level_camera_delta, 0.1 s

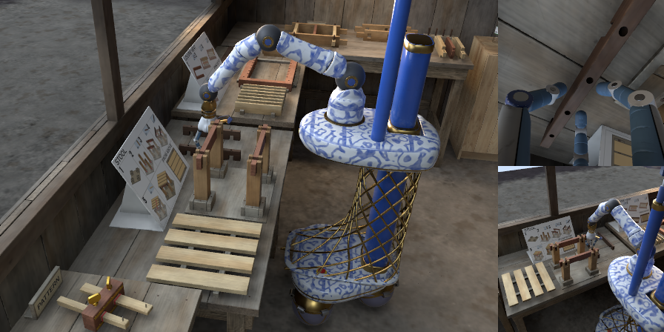R -140 1027 1803, 0 100 0, -16 0 -99, 47, tips 0 -31 146, 28 16 146, -27 16 146. Base. Camera 1816, 1 53 85, 100 -3 0

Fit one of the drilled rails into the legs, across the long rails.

R501515500500500500493t500504500i497498500m503498500 B500500500
